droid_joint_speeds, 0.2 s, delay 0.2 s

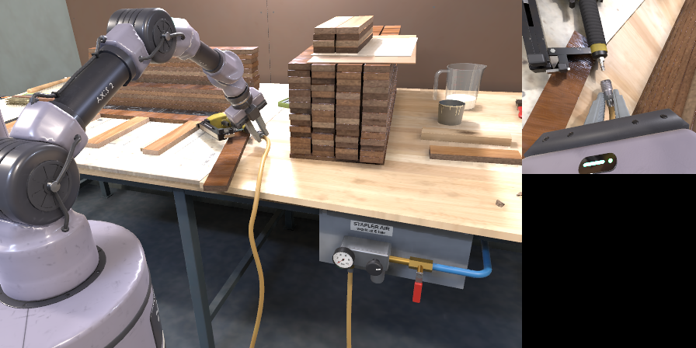R joints -43 58 61 -21 35 123, 586 486 823, 44 28 -85, 87 9 48, 19. Torso joints 17. Camera 154 -618 1259, 32 84 -43, 92 -39 -6

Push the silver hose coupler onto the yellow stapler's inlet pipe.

[-0.08, 0.19, -0.40, -0.06, 0.29, -0.08, 1.00, 0.000]
